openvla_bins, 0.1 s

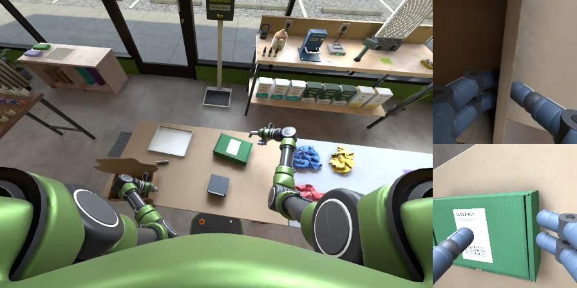R 255 -32 966, -28 19 94, 86 48 16, 59, tips 0 -38 146, 12 38 146, -12 37 147. L -407 292 922, -11 44 89, 99 0 12, 5, tips 0 12 145, 12 -10 147, -12 -10 146. Base. Head 0 60. Camera 1805, 0 -50 -87

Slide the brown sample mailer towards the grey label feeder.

128 128 128 128 128 128 120 128 128 128 128 128 128 128 128 128 138 127 128 128 128 128 0 128 128 128 128 128 128 128 128 128 128 128 128 128 128
